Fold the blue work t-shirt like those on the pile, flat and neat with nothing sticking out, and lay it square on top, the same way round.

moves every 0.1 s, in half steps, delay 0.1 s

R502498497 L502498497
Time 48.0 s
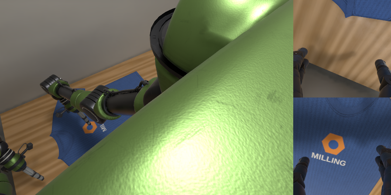C556 R409707355500600500416500555126t500425646i512574647m488574647e462621320 L369707287500600500584500445126t500575645i512426647m488426647e411621238

R501494508503504502500
R498486523507510507500
R497480542510516510500
R497478555510520510500
R500478564511524508500
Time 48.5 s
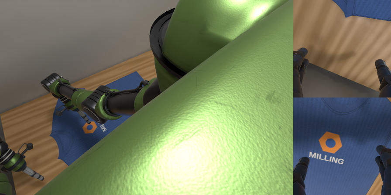C556 R408706358497600503419496558126t500425646i512574647m488574647e463621320 L369707287500600500584500445126t500575645i512426647m488426647e411621238

R501476570511526508500
R505472575512530507500
R510468579511532505500
R516464581511534505500
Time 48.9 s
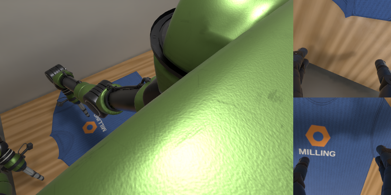C556 R407702370493599510429489569126t500425646i512574647m488574647e464619325 L369707287500600500584500445126t500575645i512426647m488426647e411621238

R520462581511534505500
R526462583509536504500
R531458587509538504500
R538456587509538501500
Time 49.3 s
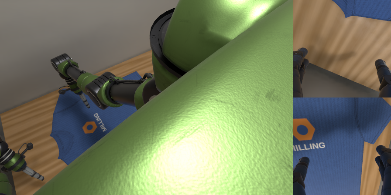C556 R410697385493598517444482581126t500425646i512574647m488574647e465615332 L369707287500600500584500445126t500575645i512426647m488426647e411621238

R542454588509540501500
R548452587507540500500
R554450586506542502500
R559450582504542501500
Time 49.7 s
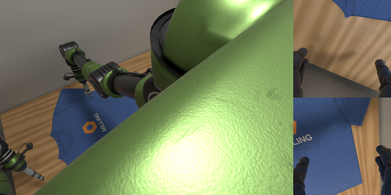C556 R416690400497597523464478591126t500425646i512574647m488574647e468610340 L369707287500600500584500445126t500575645i512426647m488426647e411621238

R562448582504542501500
R567448578506542499500
R569446575506544499500
R574446571503544500500
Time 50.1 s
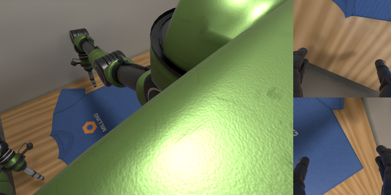C556 R426682415502597525487476596126t500425646i512574647m488574647e472605348 L369707287500600500584500445126t500575645i512426647m488426647e411621238

R575446570503542500500
R577446564501542498500
R580446560501540498500
R580446556501540498500
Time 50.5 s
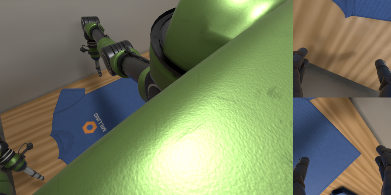C556 R438674427509596525511474596126t500425646i512574647m488574647e477599355 L369707287500600500584500445126t500575645i512426647m488426647e411621238

R582448550501540498500
R581448544500540500500
R579450540500538500500
R579450538500536500500
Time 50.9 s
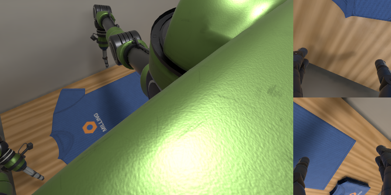C556 R452665437515596522533474591126t500425646i512574647m488574647e484594362 L369707287500600500584500445126t500575645i512426647m488426647e411621238

R577454534498534499500
R575454530498532499500
R571456525498530499500
R565458520500528500500
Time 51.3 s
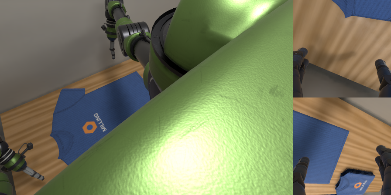C556 R464658444520596518550475583126t500425646i512574647m488574647e490588367 L369707287500600500584500445126t500575645i512426647m488426647e411621238

R563462516500526500500
R558464512500524500500
R552466510498522499500
R540474507498516499500
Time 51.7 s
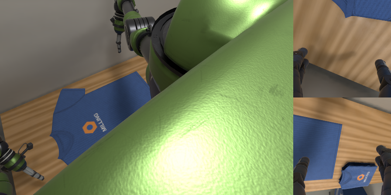C556 R475652448522597514563475574126t500425646i512574647m488574647e496586369 L369707287500600500584500445126t500575645i512426647m488426647e411621238

R523484499500510500500
R509492494500504500500
R503496492
hold
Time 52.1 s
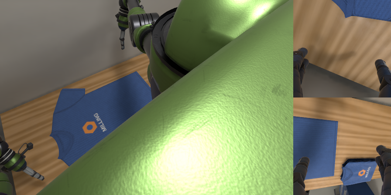C556 R480649450523597511568475569126t500425646i512574647m488574647e498584371 L369707287500600500584500445126t500575645i512426647m488426647e411621238

hold
hold
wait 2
B500497495
B499488483
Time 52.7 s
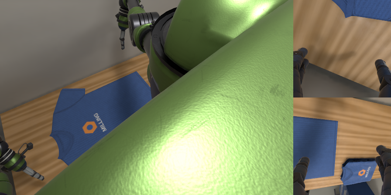C556 R480649450523597511568475569126t500425646i512574647m488574647e498583371 L369707287500600500584500445126t500575645i512426647m488426647e411621238

B498477466
B497466449
B496458437
B495452430
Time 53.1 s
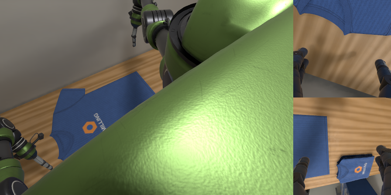C556 R502648456525596510573474563126t500425646i512574647m488574647e515583377 L379708304501600501579500438126t500575645i512426647m488426647e418621252

B495451428
B495454431
B495460439
B496469451
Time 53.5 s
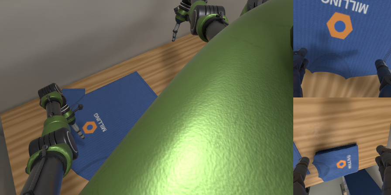C556 R564650469525597504585476547126t500425646i512574647m488574647e558583387 L412707344500600499565500424126t500575645i512426647m488426647e438622284

B498480467
B500491485
hold
hold
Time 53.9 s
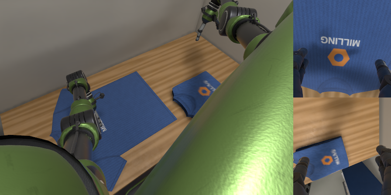C556 R594649468525597502589476538126t500425646i512574647m488574647e580584387 L430707359500600500557500418126t500575645i512426647m488426647e449621297

hold
hold
R510500493
hold
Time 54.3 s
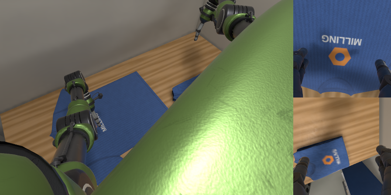C556 R591649468526596502589475539126t500425646i512574647m488574647e579583388 L428708359500600500557500418126t500575645i512426647m488426647e449621297

hold
hold
hold
hold
